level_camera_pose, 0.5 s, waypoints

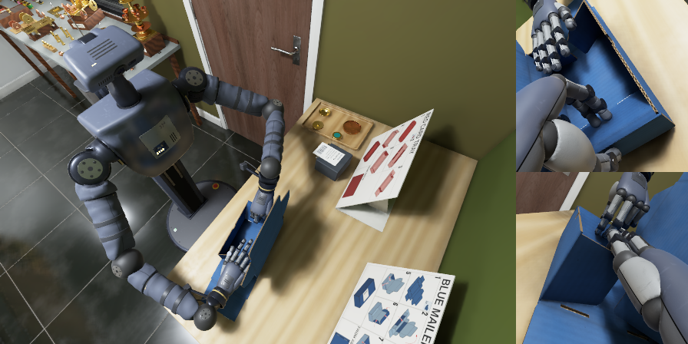R -165 961 210, 22 81 55, 48 -58 66, 28, tips 49 106 74, 27 143 97, 4 154 102, -18 145 97, -40 122 86. L -72 902 387, 6 99 10, 46 -12 88, 31, tips 15 -25 124, 24 -71 125, 6 -71 125, -10 -41 65, -21 -39 59. Base. Camera 969, -8 84 53, 100 9 0
R459740302522581555548442566028t500500500i500500500m500500500r500500500l500500500 L482726347506599510546488588031t500500500i500500500m500500500r500500500l500500500 B500500500

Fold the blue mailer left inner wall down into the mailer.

R458743303519581556550443565030t502499501i500501500m500500499r500499500l498498503 L483729348503600506546494589028t500496500i500502500m500502500r500500499l500500499
